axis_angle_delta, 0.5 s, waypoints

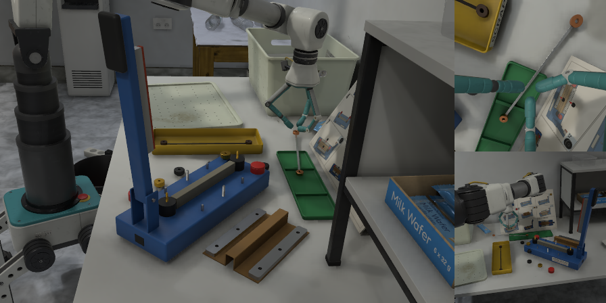R 557 -563 761, 0 0 -100, 86 -52 0, 16, tips 0 -15 167, 13 7 167, -12 7 168. Base. Camera -184 -1440 1282, 46 76 -45, 87 -50 4

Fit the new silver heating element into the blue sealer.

position: 1.1 -0.9 0.2; rotation: -0.04 -0.05 -1.00 5.2; gripper: 1.6; thumb: 0.0 0.0 0.0; index: 0.0 0.0 0.0; middle: 0.0 0.0 0.0
base: 0.0 0.0 0.0
